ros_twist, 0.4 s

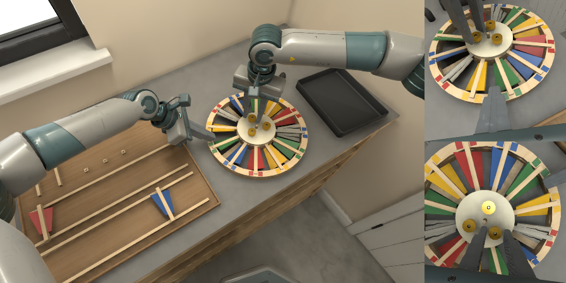R 659 -105 926, 0 0 -100, 69 72 0, 33. L 638 40 904, -4 -62 -79, -100 6 0, 0. Base. Camera 248 128 1549, 50 -12 -86, -28 -96 -3

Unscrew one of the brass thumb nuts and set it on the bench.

right_twist: {linear: {x: -0.003, y: -0.001, z: -0.004}, angular: {x: 0.00, y: 0.00, z: 0.00}}
right_gripper: {position: 0.000}
left_twist: {linear: {x: 0.000, y: 0.000, z: 0.000}, angular: {x: 0.00, y: 0.00, z: 0.00}}
left_gripper: {position: 0.000}
cmd_vel: {linear: {x: 0.000, y: 0.000}, angular: {z: 0.000}}
